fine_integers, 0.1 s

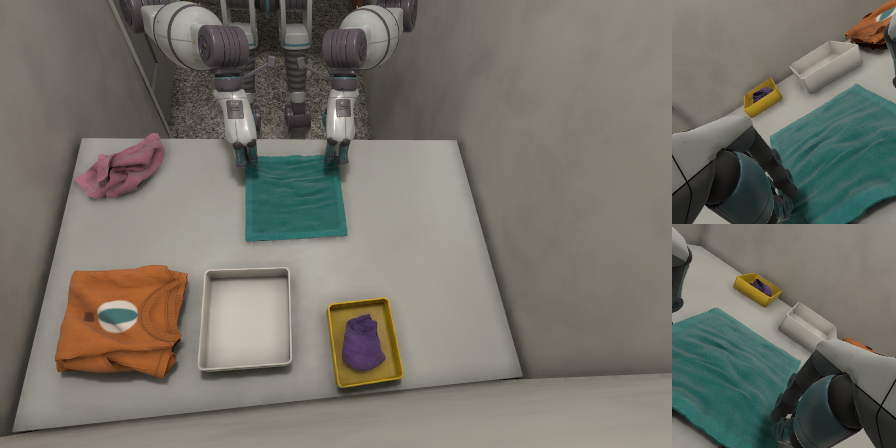R 499 -83 56, 10 3 -99, 100 0 10, 0, tips 20 51 153, 31 65 155, 6 64 154. L 504 125 57, 10 -2 -99, -99 -1 -10, 0, tips 19 -53 151, 31 -65 155, 5 -65 155. Base. Camera 1035 -42 822, -40 18 -90, 14 98 13
49886,-8302,5594,21797,21888,1353,0,2022,5138,15269,3066,6518,15483,590,6368,15418,50353,12549,5682,-21879,21731,-1396,0,1878,-5268,15065,3147,-6522,15487,453,-6520,15467,0,0,0

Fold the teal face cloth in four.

49886,-8302,5394,21799,21890,1350,1304,2122,3838,15369,3066,7818,15583,590,7868,15518,50352,12549,5482,-21882,21732,-1392,1701,1978,-3568,15265,3246,-8022,15687,353,-7920,15567,-6,0,0
